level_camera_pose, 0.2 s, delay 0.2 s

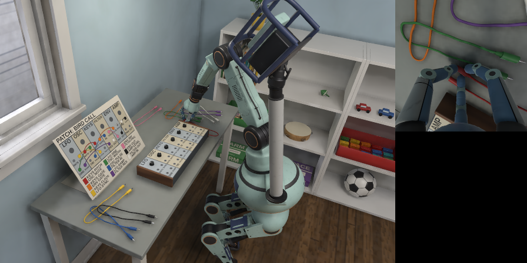R 7 1029 1562, -24 96 14, 83 28 -48, 17, tips 0 -16 147, 15 8 147, -15 8 147. Base. Camera 1787, 4 58 81, 100 -7 0
R502757641476596514583528452017t500500500i500500500m500500500 B500500500

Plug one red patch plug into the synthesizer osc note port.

R501758641477596514584527453018t500499500i500499500
